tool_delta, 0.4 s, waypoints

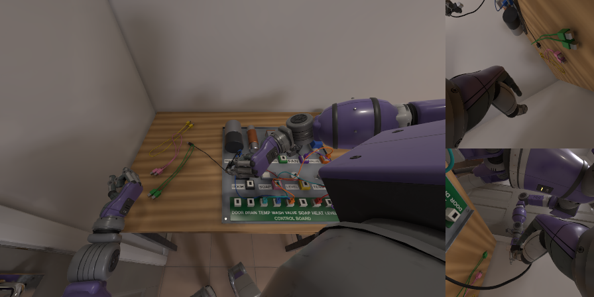R 26 373 243, -87 46 19, -27 -13 -95, 4, tips 16 33 124, 16 59 125, 7 45 63, -10 43 56. L -322 409 237, -65 -4 76, -76 5 -65, 12, tips 15 -27 124, 15 -66 125, 6 -43 74, -10 -40 66. Base. Head -28 50. Camera 1409, 0 76 64, 100 0 0

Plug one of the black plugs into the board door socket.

R602513510483526470496t502510497i501490497m500500500r500500500 L500500500t500500500i500500501m500500500r500500500 B500500500
